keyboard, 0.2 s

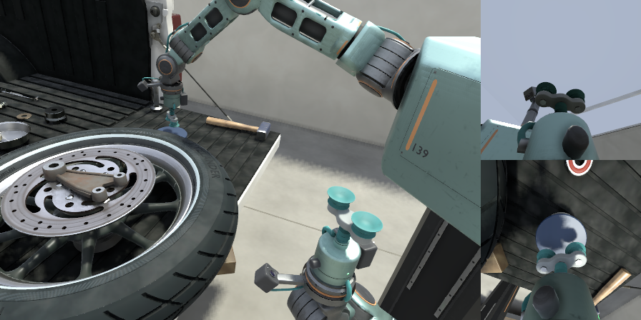R -181 477 964, 0 100 0, -42 0 91, 40. L 149 227 282, 0 -100 1, 33 -1 -94, 40. Camera 592, 5 53 85, 100 -9 0

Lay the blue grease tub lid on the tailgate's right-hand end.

R> a4 f19 w3
